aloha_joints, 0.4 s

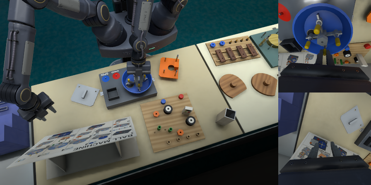R joints 28 30 -5 78 -16 63 -56, 453 -501 184, 0 0 -100, -49 87 0, 41. L joints -69 53 -27 117 -40 10 74, 384 -77 110, 43 -11 -90, 25 97 0, 10. Torso joints 511. Base. Camera 781 -186 913, -40 11 -91, 27 96 0
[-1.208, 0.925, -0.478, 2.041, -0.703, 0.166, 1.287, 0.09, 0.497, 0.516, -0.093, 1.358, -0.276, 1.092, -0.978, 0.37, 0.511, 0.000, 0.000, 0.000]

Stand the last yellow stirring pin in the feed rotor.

[-1.196, 0.912, -0.468, 2.045, -0.701, 0.172, 1.276, 0.23, 0.495, 0.512, -0.093, 1.358, -0.277, 1.096, -0.977, 0.37, 0.509, 0.000, 0.000, 0.000]
